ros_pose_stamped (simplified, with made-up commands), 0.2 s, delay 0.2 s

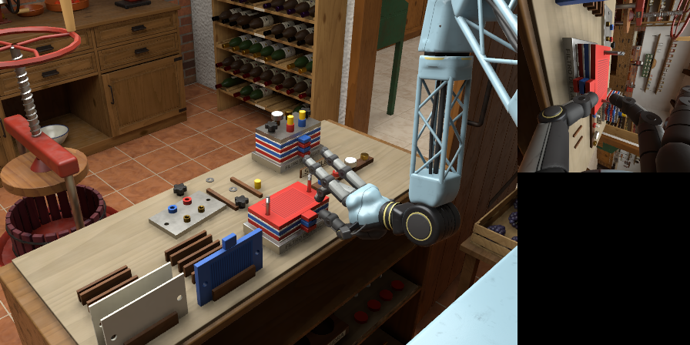R 639 -194 133, 94 3 -34, 34 1 94, 19, tips 0 -22 176, 30 125 157, 0 20 178, -30 123 159. Base. Camera -8 564 810, 65 -56 -51, -66 -75 -1
pose: {position: {x: 0.6393, y: -0.1940, z: 0.1328}, orientation: {x: 0.569, y: 0.588, z: 0.412, w: 0.400}}
gripper: {position: 0.0186}
thumb: {thumb_x: 0.0000, thumb_y: -0.0219, thumb_z: 0.1755}
index: {index_x: 0.0303, index_y: 0.1247, index_z: 0.1571}
middle: {middle_x: 0.0000, middle_y: 0.0200, middle_z: 0.1781}
ring: {ring_x: -0.0303, ring_y: 0.1229, ring_z: 0.1586}
base: {forward: 0.0000, left: 0.0000, turn_left: 0.000}

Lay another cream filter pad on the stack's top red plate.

pose: {position: {x: 0.6421, y: -0.1828, z: 0.1745}, orientation: {x: 0.582, y: 0.621, z: 0.382, w: 0.359}}
gripper: {position: 0.0061}
thumb: {thumb_x: 0.0000, thumb_y: -0.0151, thumb_z: 0.1730}
index: {index_x: 0.0303, index_y: 0.1222, index_z: 0.1585}
middle: {middle_x: 0.0000, middle_y: 0.0085, middle_z: 0.1736}
ring: {ring_x: -0.0303, ring_y: 0.1227, ring_z: 0.1587}
